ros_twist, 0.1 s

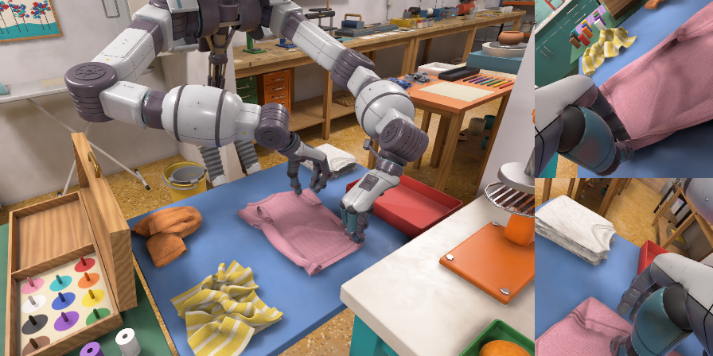R 677 -96 65, -1 0 -100, 13 99 -1, 32, tips 21 32 153, 30 84 155, 6 84 155. L 880 -96 29, 6 0 -100, -3 100 0, 0, tips 22 -53 151, 25 -72 155, 6 -65 153. Base. Camera 1302 -621 585, -73 46 -51, 55 83 -5

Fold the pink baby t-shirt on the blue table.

right_twist: {linear: {x: -0.028, y: 0.030, z: -0.022}, angular: {x: -0.03, y: -0.03, z: -0.23}}
right_gripper: {position: 0.034}
right_thumb: {thumb_x: 0.000, thumb_y: 0.000, thumb_z: 0.000}
right_index: {index_x: 0.000, index_y: 0.000, index_z: 0.000}
right_middle: {middle_x: 0.000, middle_y: 0.000, middle_z: 0.000}
left_twist: {linear: {x: 0.000, y: 0.000, z: 0.000}, angular: {x: 0.00, y: 0.00, z: 0.00}}
left_gripper: {position: 0.000}
left_thumb: {thumb_x: 0.000, thumb_y: 0.000, thumb_z: 0.000}
left_index: {index_x: 0.000, index_y: 0.000, index_z: 0.000}
left_middle: {middle_x: 0.000, middle_y: 0.000, middle_z: 0.000}
cmd_vel: {linear: {x: 0.000, y: 0.000}, angular: {z: 0.00}}
